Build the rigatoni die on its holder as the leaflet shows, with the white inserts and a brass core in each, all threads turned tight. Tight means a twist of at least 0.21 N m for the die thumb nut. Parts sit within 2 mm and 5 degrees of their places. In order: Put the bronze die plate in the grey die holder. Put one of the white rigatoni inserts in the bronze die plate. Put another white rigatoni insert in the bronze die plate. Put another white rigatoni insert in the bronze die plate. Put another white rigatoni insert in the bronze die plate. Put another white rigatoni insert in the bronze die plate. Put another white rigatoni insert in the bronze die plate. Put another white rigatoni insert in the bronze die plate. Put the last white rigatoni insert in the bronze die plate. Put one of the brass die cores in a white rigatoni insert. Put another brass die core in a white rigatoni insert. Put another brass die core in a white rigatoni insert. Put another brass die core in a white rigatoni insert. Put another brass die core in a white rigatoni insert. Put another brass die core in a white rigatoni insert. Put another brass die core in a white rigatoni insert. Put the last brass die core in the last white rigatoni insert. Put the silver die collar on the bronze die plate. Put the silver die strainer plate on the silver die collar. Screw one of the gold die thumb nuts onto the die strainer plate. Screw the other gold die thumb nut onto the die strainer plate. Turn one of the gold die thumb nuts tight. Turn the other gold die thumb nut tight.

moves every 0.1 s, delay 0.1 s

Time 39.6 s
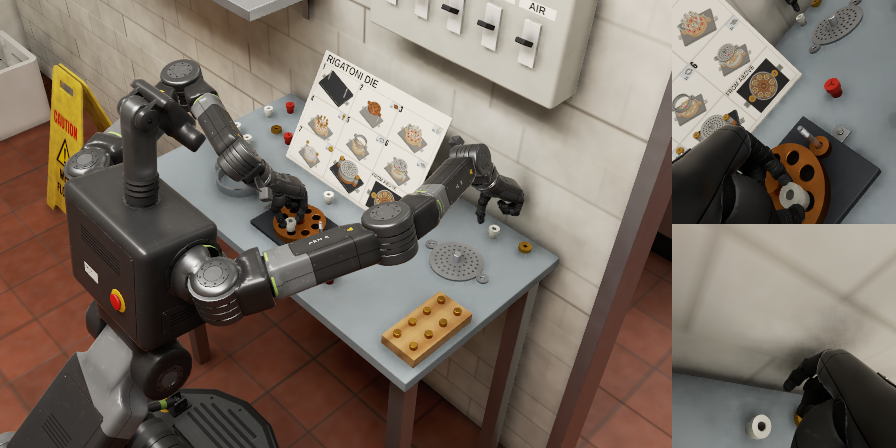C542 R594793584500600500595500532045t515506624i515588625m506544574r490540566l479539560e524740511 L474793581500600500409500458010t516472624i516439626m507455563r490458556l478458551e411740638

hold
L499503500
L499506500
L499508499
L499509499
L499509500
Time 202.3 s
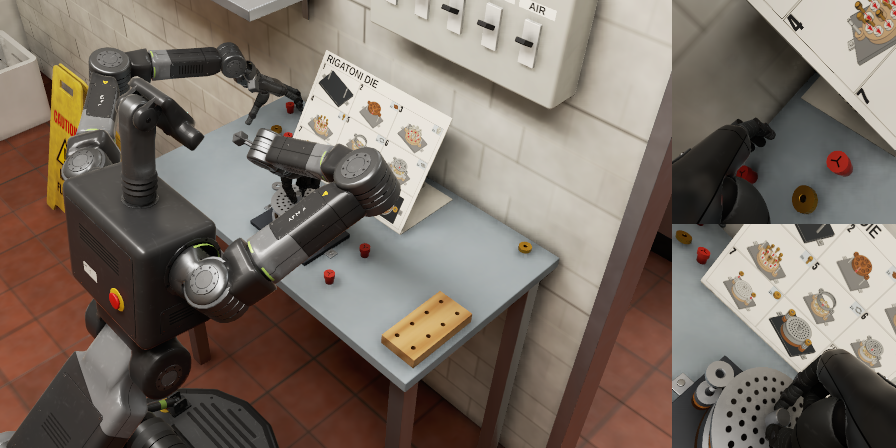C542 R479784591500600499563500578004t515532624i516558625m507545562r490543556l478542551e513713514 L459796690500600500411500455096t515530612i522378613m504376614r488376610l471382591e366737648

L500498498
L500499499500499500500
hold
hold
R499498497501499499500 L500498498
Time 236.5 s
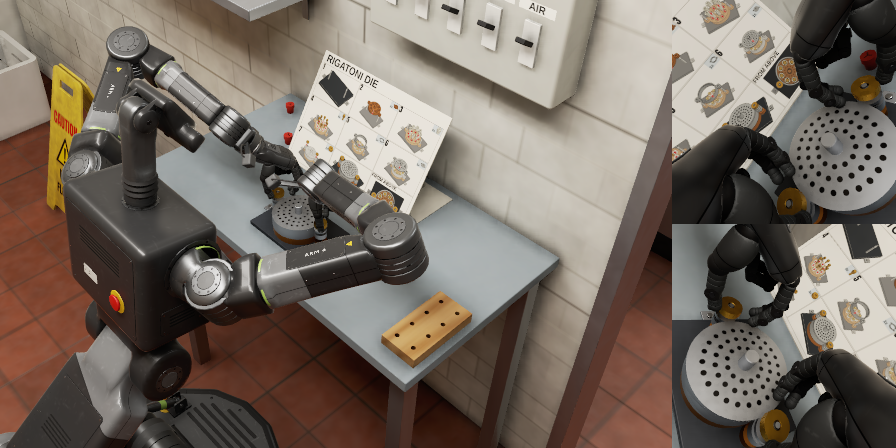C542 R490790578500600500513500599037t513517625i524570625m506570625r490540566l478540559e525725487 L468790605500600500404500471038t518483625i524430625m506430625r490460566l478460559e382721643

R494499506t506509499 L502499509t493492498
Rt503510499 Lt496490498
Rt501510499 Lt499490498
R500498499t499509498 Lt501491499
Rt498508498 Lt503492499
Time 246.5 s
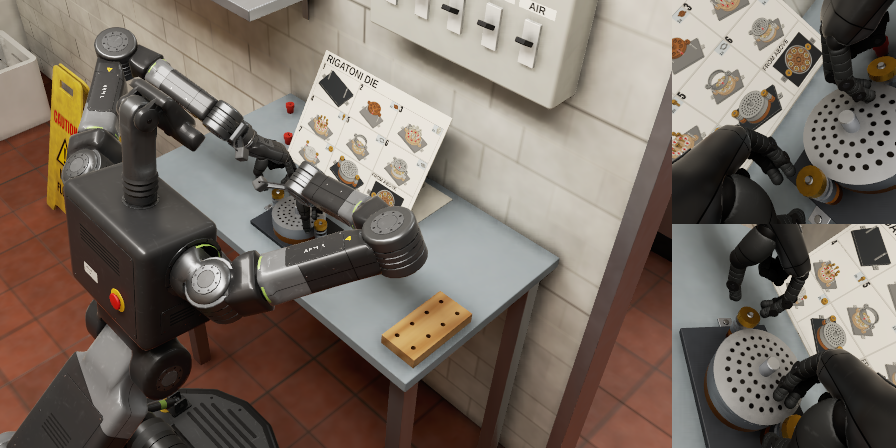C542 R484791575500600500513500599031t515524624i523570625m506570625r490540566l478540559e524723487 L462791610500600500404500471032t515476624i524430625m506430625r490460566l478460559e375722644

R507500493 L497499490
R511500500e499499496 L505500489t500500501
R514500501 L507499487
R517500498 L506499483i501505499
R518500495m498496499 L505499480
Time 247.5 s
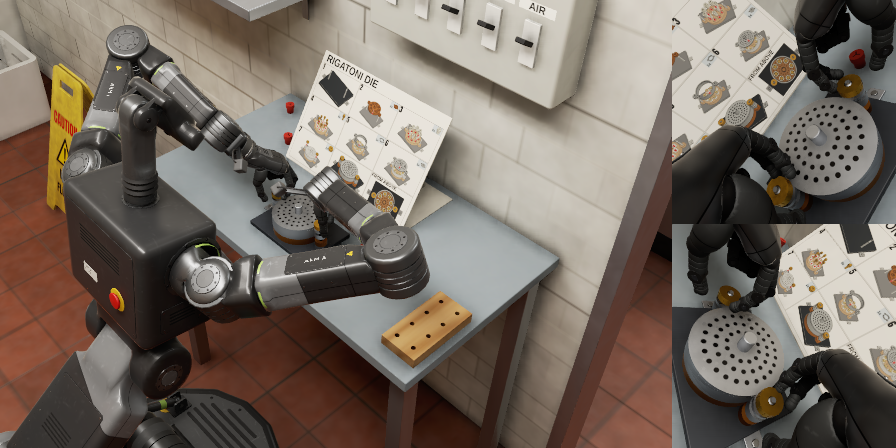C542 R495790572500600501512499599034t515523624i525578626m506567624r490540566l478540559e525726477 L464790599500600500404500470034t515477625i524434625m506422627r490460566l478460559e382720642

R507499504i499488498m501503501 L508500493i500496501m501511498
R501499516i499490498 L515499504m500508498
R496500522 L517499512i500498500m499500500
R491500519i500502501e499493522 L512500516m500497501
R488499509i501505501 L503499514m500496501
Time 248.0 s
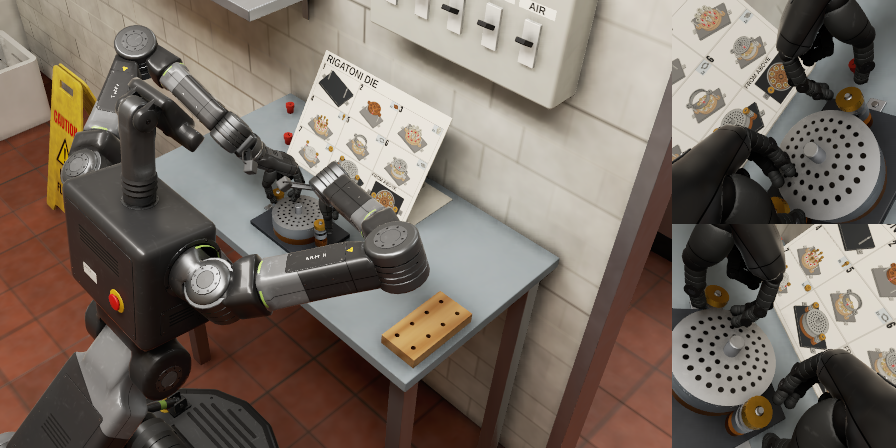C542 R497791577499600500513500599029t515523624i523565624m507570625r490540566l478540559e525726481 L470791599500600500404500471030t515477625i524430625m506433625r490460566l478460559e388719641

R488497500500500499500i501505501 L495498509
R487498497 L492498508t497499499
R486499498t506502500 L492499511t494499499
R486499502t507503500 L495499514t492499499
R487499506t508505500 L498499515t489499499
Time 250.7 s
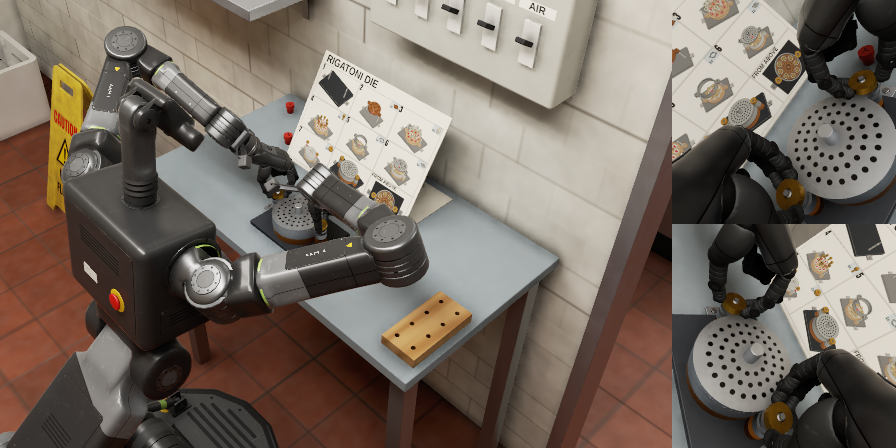C542 R491791576500600500513500599022t515528624i524565625m506565625r490540565l479540559e525725483 L466791603500600500404500471022t515472624i524436626m506435625r490460565l478460559e381721643

R499499500500520500500t504530488i498486495m499485494r500500497 L500500500500519500500t504467486i497516493m499515493r500500497
R499499500500525500500r500500497l500500498 L500500500500524500500t504464484i497518493m499517492l500500498
R500499500500526500500t506532487i498485495m500483493r500500497l500500498 L500500500500526500500t504460481i497521492m500519491r500500497l500500498
R500499500500525500500t507536484i497484494m499481491r500500497l500500498 L500499499500526499500t503459479i497523491m500519491l500500498e490504502
R500499500500525500500t510539481i497482493m499479490l500501498 L499499498500526499500t500459479r500499497l500499498
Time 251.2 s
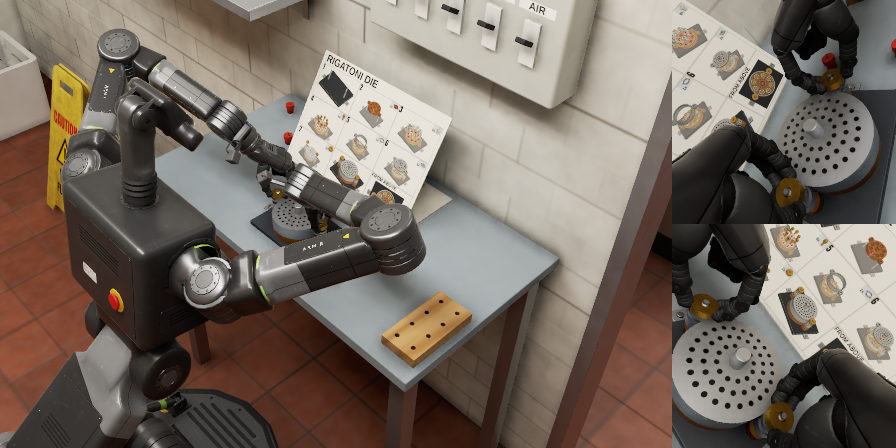C542 R491791576500600500543500590021t512529624i524564625m506566625r490540561l479540555e524722489 L465791604499600500400499502020t519471624i523435625m505436624r490460561l479460555e376724644

R500499499500526500500t511541479i497482493m499478489r500501498l500501498 L499499498500526500500l500499498
R501499499500526500500t512541479l500501498e491490526 L500499499500526500500t497460480r500499498l500499498
R501499499499526500500r499501498l500501498 L500499499500526500500
R500499499499526500500t515540479m495476488 L500499499500526499500t494461480r500499499l500499499
R500499499500526500500 L500499499500526500500t492462481
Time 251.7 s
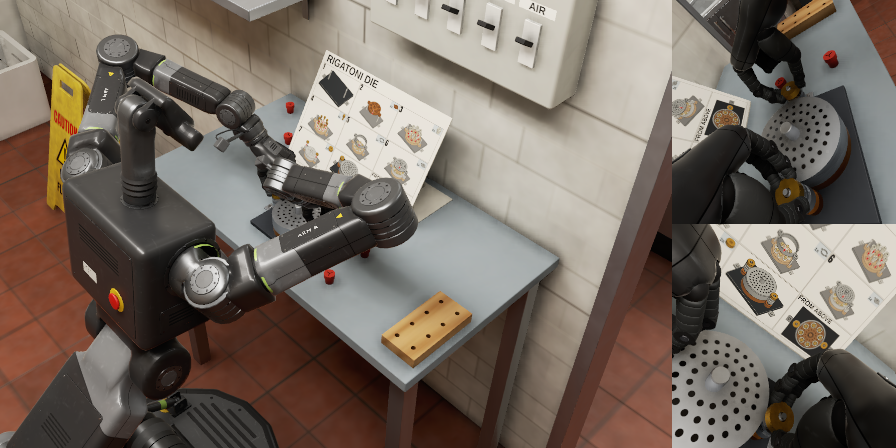C542 R491792576500600501578500562019t508530623i526563624m511566625r490541558l478541552e520718502 L465791604500600500411500546018t524469623i523436625m504437624r490459557l478458552e375729646

R500499498500525500500t518541479r500502499 L500499499500525500500t491462480r500499499
R501499499500516500500i495481492m503481491 L500499499500517500500t490462481r500499499
Ri494478491m505486493 Lt489462480
R500498501
R499498502500500500500 Lt487461480r499499500
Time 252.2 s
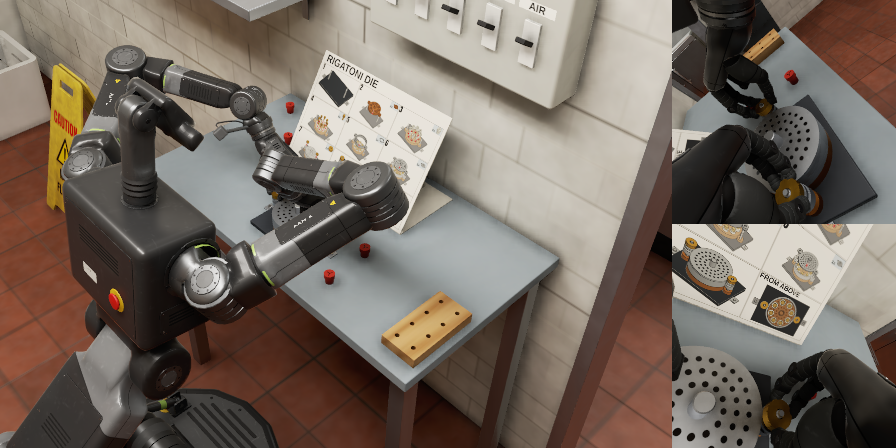C542 R491792575500600500594500534016t510531623i526565625m503560623r490542556l478542551e517717511 L465791603500600499430500572017t524469624i523436625m504437624r490458556l478458551e378735647

Rt516540479i495476490 L500499499
hold
R498498504501502500500
R497498504501508500500
R497498505501514501500e491496515 Lt488460479i498520492
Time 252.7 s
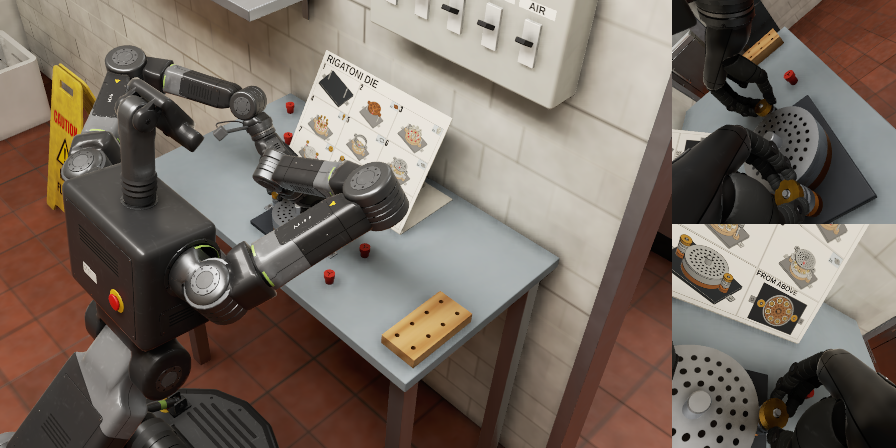C542 R492792574500600500595500532017t513531624i525566625m506560623r490542556l478542551e517717511 L465791603499600499430500572018t523470624i523437625m504437624r490457556l478458551e378735647

R498498505501517501500i495474489m499487494 Le502496499
R498498505501517500500
R498498504501517500500t518540478i493475489
R498498505501517500500
R498498505501517501500t520539478i492474488
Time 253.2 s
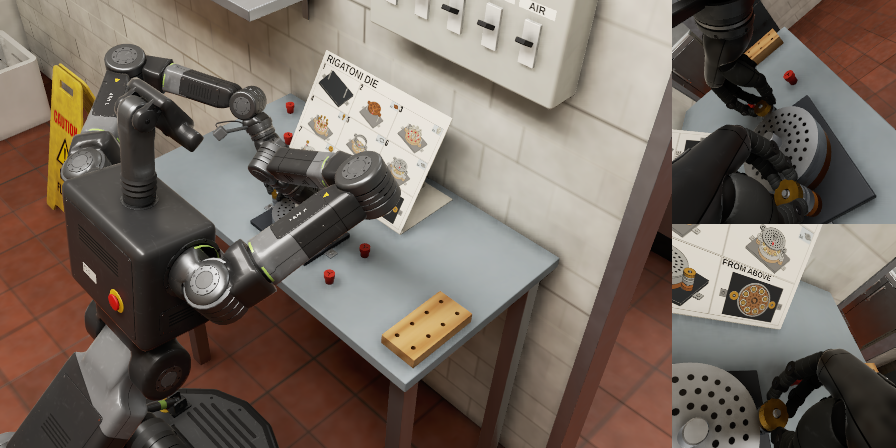C542 R491792574500600500600500504015t509532623i528564625m506559623r490542556l478542551e514716518 L465791603499600499430500572018t521469624i524437625m504436624r490457556l478458551e378734647

R499498504501515501500i497475489
R499498506501508500500t509537481i502479492m500487493
hold
Rm500495497
Rt512533483i499474492m499493498
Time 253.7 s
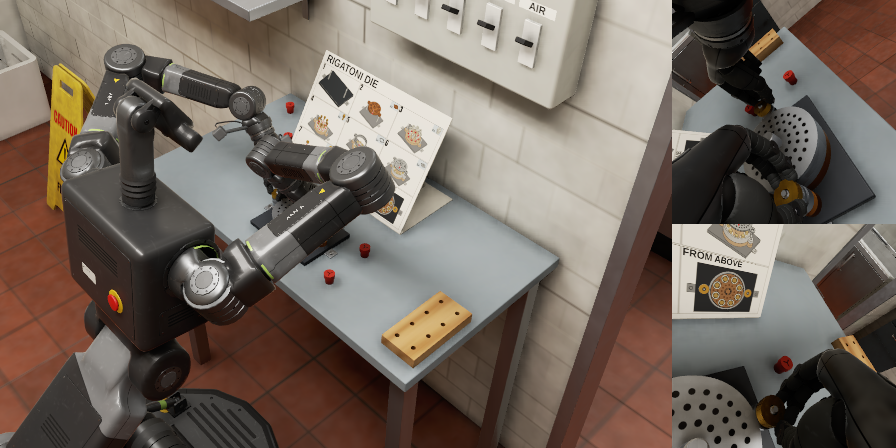C542 R491792573501600499599499484003t508540620i521566625m506550618r490542556l478542551e512717522 L465791603500600500430500572018t520470624i524438625m504436625r490457556l478458551e378734647

Rt512532484i498475492 Lt496465484i498516494m501517492
R501498508502499501500t511524489i499480494m500498500r500500501l500500501 Lt495485495i499507498m501508497
R500498508t509503499i501495497m501511503r500499504l501499504 Lt500501500i499500500m500500501
R500497508t508482503i502508499m502523505r500498508l501498507 L501498500i499499500m500499500
Rt507477504i501510500m501524506r500499505 Lt499501500i500498500m500498500
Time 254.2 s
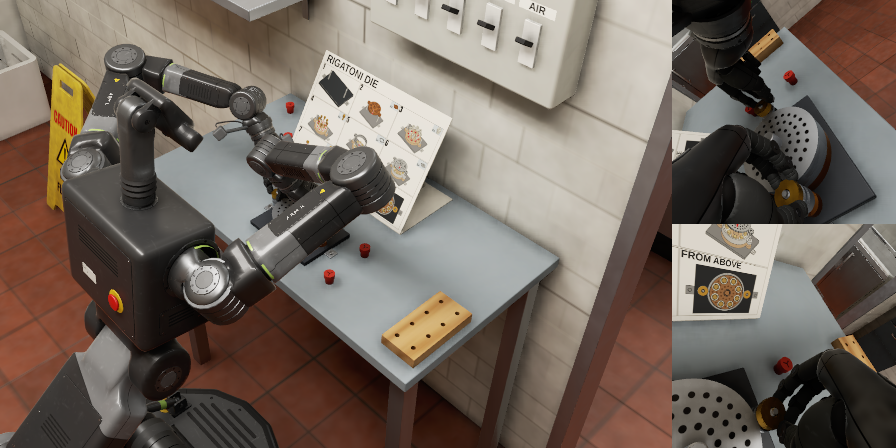C542 R491792573500600499599499484005t507539621i523566626m505551620r490542557l478541552e512717522 L465791603500600500430500572020t521472624i524437625m504436625r490457556l478458551e378734647

R500497506501495501500t510477503i501511501m502522504l500499504 L500498501i500497500m500497500
R499498501500489500500t507487500i500505500m501509501r500500502 L500497500t498503500i500496500m500495500
R499498498500479500500t502497500m500502500r500499503 L500491499501498500500t496510500i499490500m501490500r500500503l500501501
R499498497501471501500t500502500i500499500r500500502l500500501 L499485498501496500500t496515500i499483499m501485500r500500504l501503504
R500499498501464501500t498503500r500500502e513500471 L499478498501492500500i499486500m502488500r500501504l501503506
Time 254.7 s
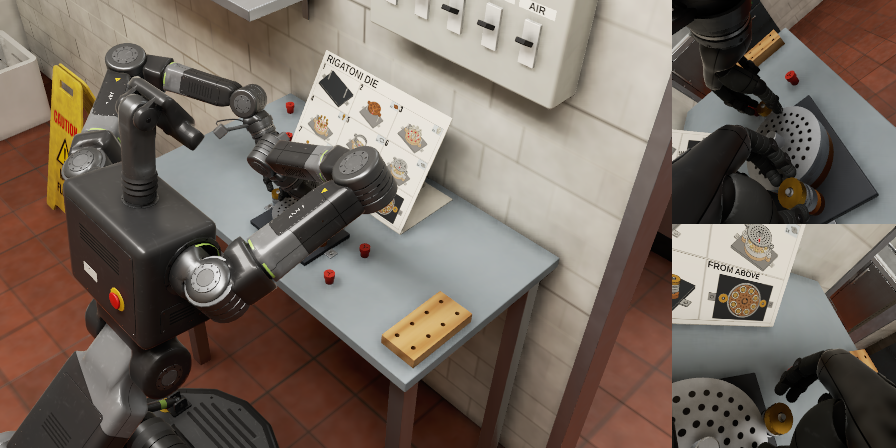C542 R491791576500600500600500505048t516514624i524577625m506577626r490540565l479539559e515717517 L466789604500600500429500571037t518479624i524428625m504427625r490457558l478458552e377733647

R500499498500461500500 L499474499500489500500t498507500i500493500m501494500r501504505l500501504
R500499499500461500500t499501500 L497474502500488500500m501499500r501503504l500500503
R500499499501464500500e514508464 L495476505500487500500i500501500r500502503
R500499499501472500500 L492479508500486500500t499500500i500501500r500500502l501501502
R499499499500481500500 L489481510500486500500l501500502
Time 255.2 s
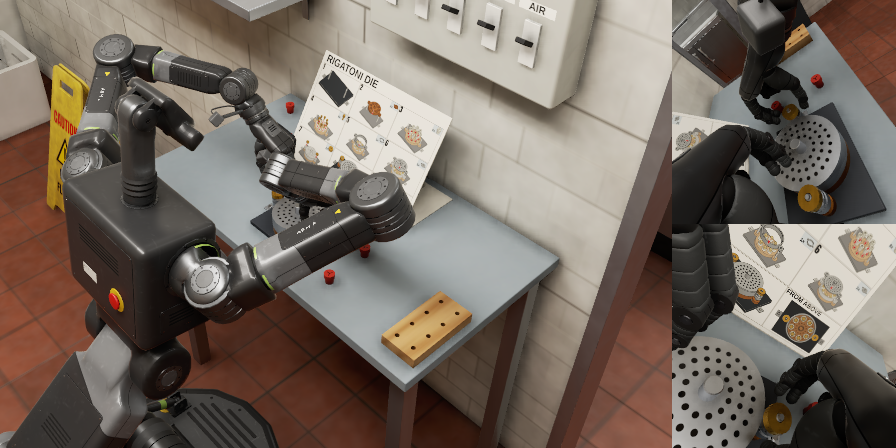C542 R491791576500600500576500565044t515517624i524576626m506577626r490540566l478539560e521719500 L464777605500600500416500555056t516489624i524418625m506418625r490461564l478461558e371726645

R499500499500490500500 L487485512500486500500r500499501
L486487513500486500500r500499501l500500501e479492495
L485490514500486500500
L484491515500485500500
L483492517500484500500
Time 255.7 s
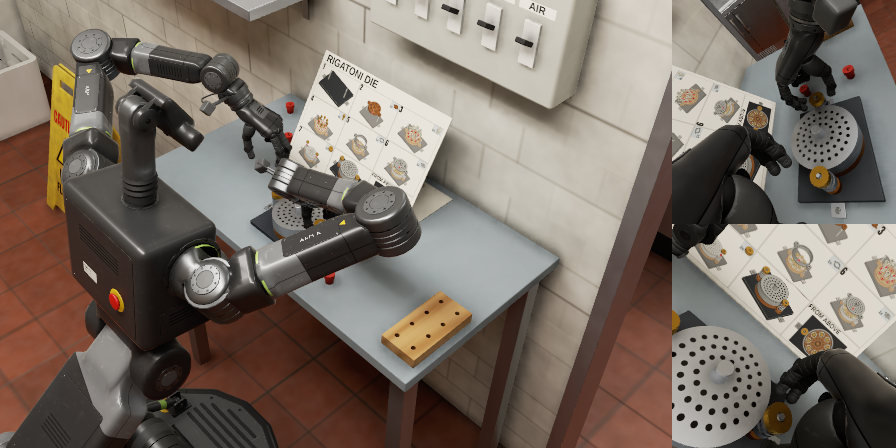C542 R491791576500600500566500575044t515517624i524576626m506577626r490540566l478539560e522720497 L458771611500600500406500534056t515489624i524418625m506418625r490460566l479461560e361723644

L482493518500485500500
L481493519501486501500
L481494519501486501500
L483495516500489500500e481504495
L486495513500493500500
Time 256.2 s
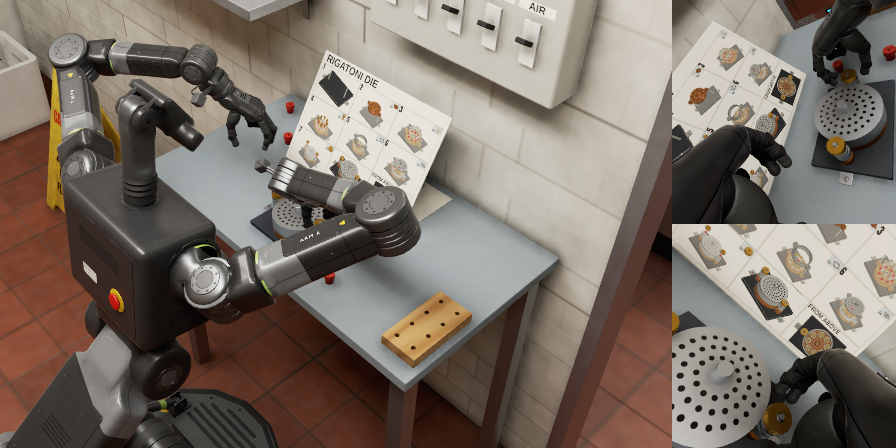C542 R491791576500600500567500575044t515517624i524576626m506577626r490540566l478539560e522720497 L449768622500600500400500508056t515489624i524418625m506418625r490460566l479461560e349725642

L492496507500496500500
hold
hold
L500499499
hold
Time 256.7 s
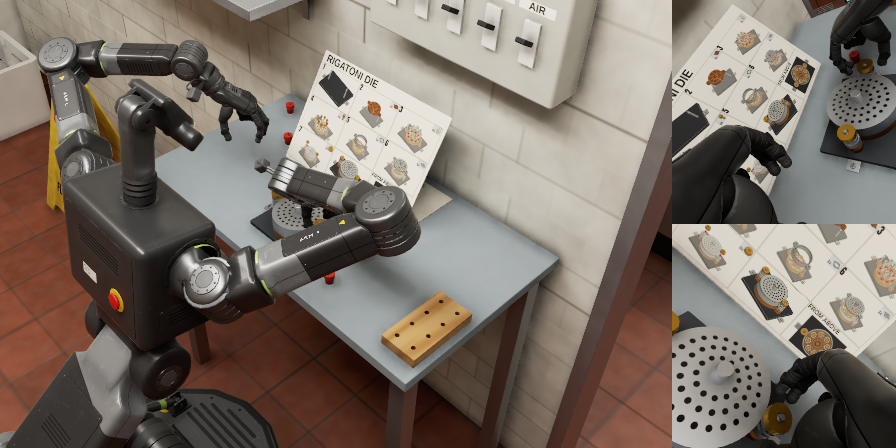C542 R491791576500600500567500575044t515517624i524576626m506577626r490540566l478539560e522720497 L445767626500600499400500500056t515489624i524418625m506418625r490460566l479461560e344727641

Rt500504500i500495500m500495500
R500499498t500505500i500494500
R500500498i500494500m500494500
R500501498t500504500i500494500m500494500
Rt500504500i500494500m500494500
Rt500504500i500494500m500494500
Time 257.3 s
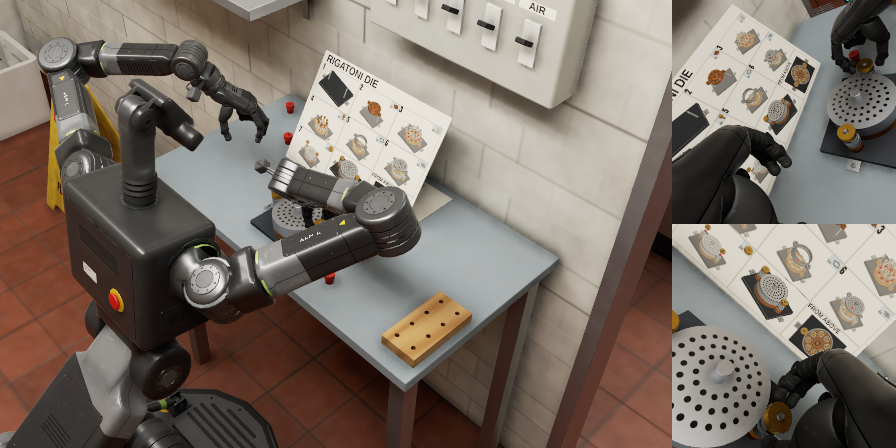C542 R491791576500600500567500575033t515522624i524569626m506570626r490540566l478539560e522721497 L445767626500600499400500500056t515489624i524418625m506418625r490460566l479461560e344727641

R500498499t500504500i500494500m500494500
R500499498t500505500i500499499m500499499
R500500498500503500500t500505500
R499500498500513500500t501513497i498491498m500492497r500500499l500500499
R500499499500521500500t503527490i497481495m500483494r500500497l501500497e492492522
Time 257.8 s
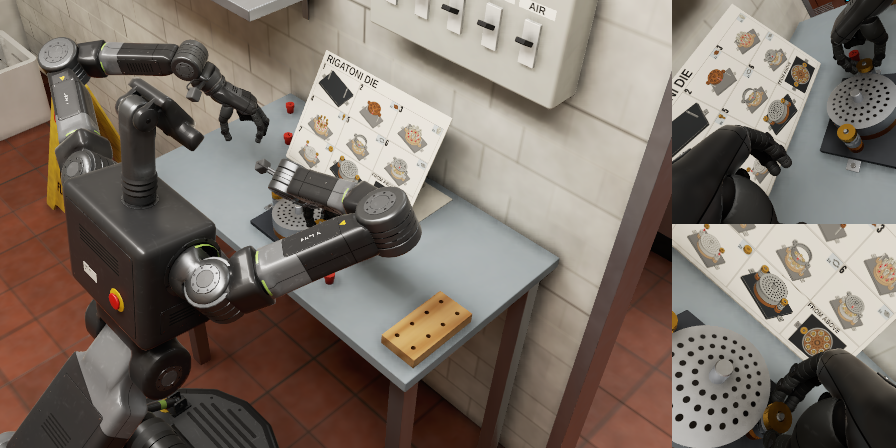C542 R491791575500600500568500574024t515527625i525566625m506566626r490540566l478539560e522721497 L445767626500600499400500500056t515489624i524418625m506418625r490460566l478461560e344727641

R500499499500525500500t505540480i496474490m499476489
R500499498500526500500t508541480r500500497
R500499498500526500500m499477488r500500497l501500498
R500499498500522500500t513539480l500500498
R500498498500512500500r500500497l500500498
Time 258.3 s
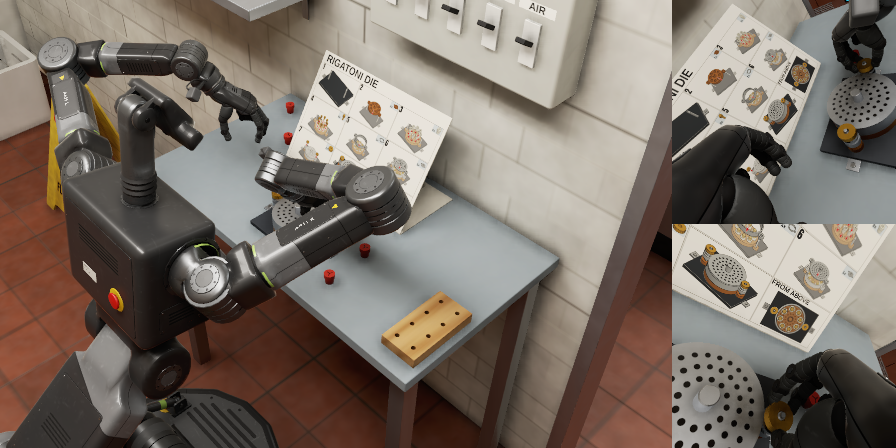C542 R491791576500600501592500539017t508530623i528561625m503563625r490540562l479539556e518718509 L445767626500600499400500500056t515489624i524418625m506418625r490460566l478461560e344726641

Rt516539480i492478490m501479489r500500497l500500498
hold
Rt517538481i492477490r500501497l500501498
R501498499500501500500t517538480i493473488m505485492l500501498
R501498499499507500500e495496507
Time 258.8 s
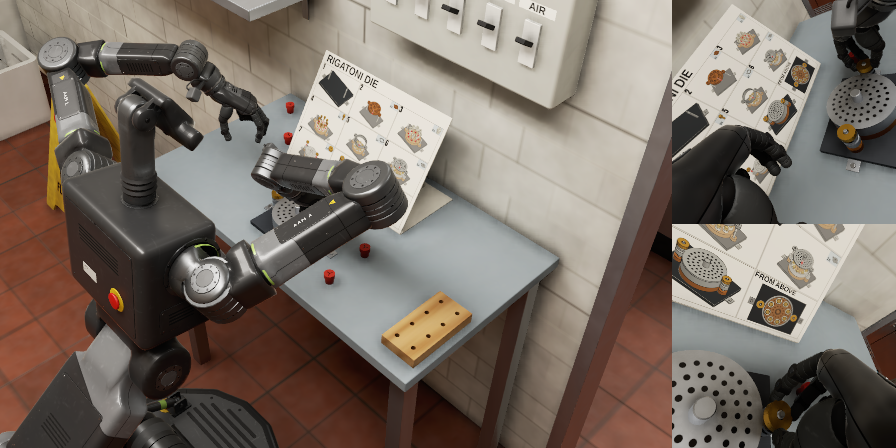C542 R491792575500600501595500530016t508531623i521566626m500559623r490541558l479540553e517718512 L445766626500600499400500500056t515489624i524418625m506418625r490460566l478461560e344726641

R499498500500513500500m505488495r499501499l500501499
R498498503500517500500
R498498504500517500500i492470486m501489495r499501499l500501499
R498498504501512500500
hold
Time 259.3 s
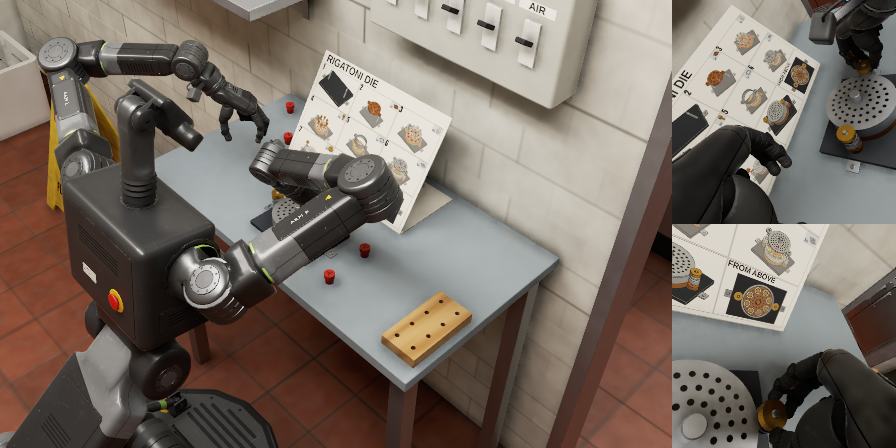C542 R492792574500600499600500509015t511531623i528564626m507558624r490542556l478541551e515717517 L445766625500600500400500500056t515489624i524418625m506418625r490460566l478461560e345726641

Rt517538480r500501500
hold
Rt519538479
Rt512525490i495482493m500492496
Rt502504499i499497499m500498499
R499497504t500499500i500501500m500501500
R499497503t500499500i500501500m500501500
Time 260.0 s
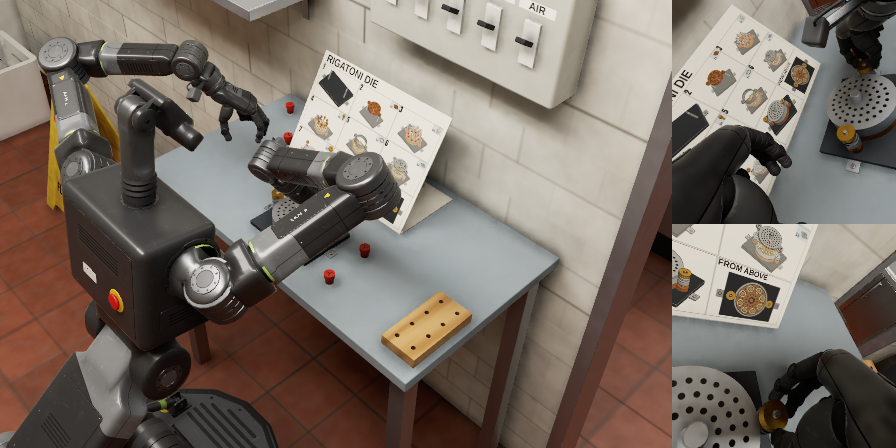C542 R491791574501600500600499505017t509530623i527565626m506559624r490543556l478542551e514717518 L445766625500600500400500500056t515489624i524418625m506418625r490460566l479461560e344726641

R499497502501498501500t501500500i500502500m500501500
R499497502501493501500t501499500i500502500m500502500
R499497501501485500500t503494500i499506500m500507500r500498502l500499502
R499498500500475500500t505488500i498510499m501514500r500498504l500499503e507498481
R499498500500467500500t506489501m501516500r500499503l501497504
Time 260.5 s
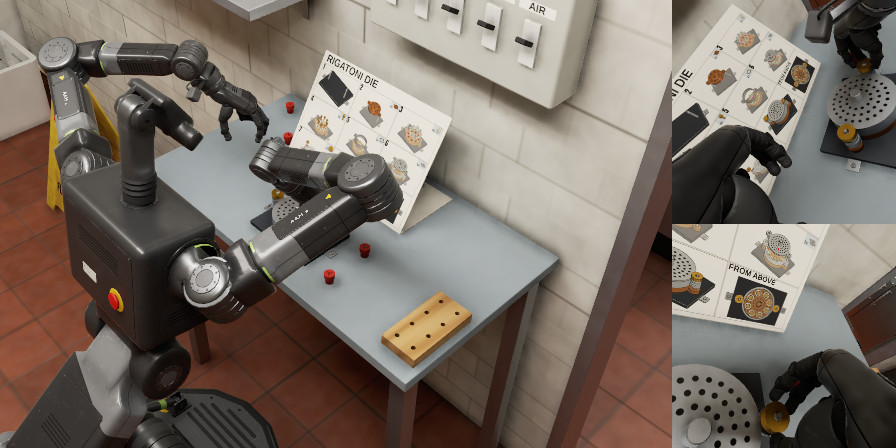C542 R491791575500600500599500514026t509526623i527568626m505565625r490542557l478541551e515717516 L445767626500600499400500500056t515489624i524418625m506418625r490460566l478461560e344726641

R500499499500462500500t504494501i498505500m501509501r500499506l501499505
R500499498501461500500t502499500m500502500e516508460
R500499497501462501500t500501500i499500500m500498500r500500504l500500503
R500499498501467500500t500501500r500500502
R500500499500476500500r500500502l500500502
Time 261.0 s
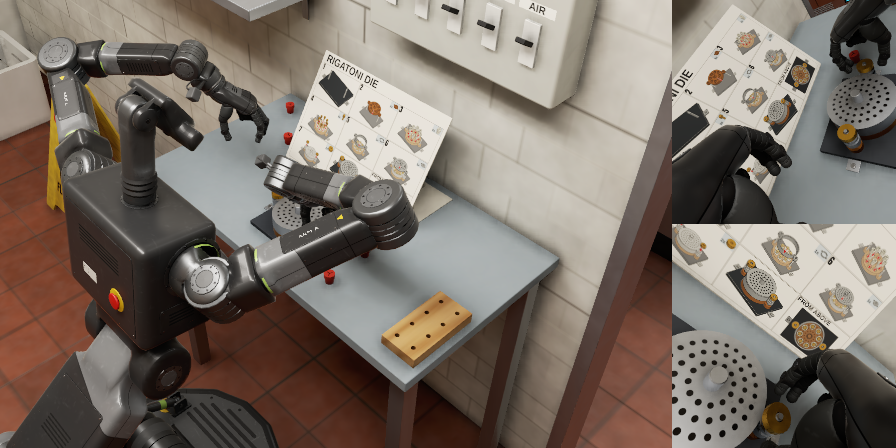C542 R491790575500600500565500576045t515517624i524577625m506577625r490540564l478539558e523721495 L445766626500600499400500500056t515489624i524418625m506418625r490460566l478461560e344727641

R500500499500485500500
hold
hold
Rl501500500
hold
hold
